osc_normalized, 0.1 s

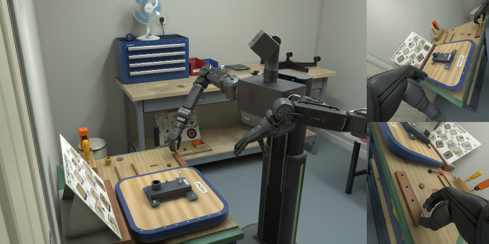R 299 -415 57, 1 0 -100, 97 26 0, 20, tips 13 23 105, 20 55 105, 6 56 105, -8 33 56, -18 33 50. L 431 251 331, 0 0 -100, -71 70 0, 81, tips 13 10 103, 18 -89 104, 3 -90 105, -11 -90 102, -24 -88 86. Base. Camera 1275 1001 890, -55 -75 -36, -81 59 -1

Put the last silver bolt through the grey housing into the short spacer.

[-0.002, -0.002, -0.013, 0.000, 0.000, 0.000, 0.51, 0.000, 0.000, 0.000, 0.000, 0.000, 0.000, 0.000, 0.000, 0.000, 0.000, 0.000, 0.000, 0.000, 0.000, 0.000, 0.000, 0.000, 0.000, 0.000, 0.000, 0.000, -1.00, 0.000, 0.000, 0.000, 0.000, 0.000, 0.000, 0.000, 0.000, 0.000, 0.000, 0.000, 0.000, 0.000, 0.000, 0.000, 0.000, 0.000, 0.000]
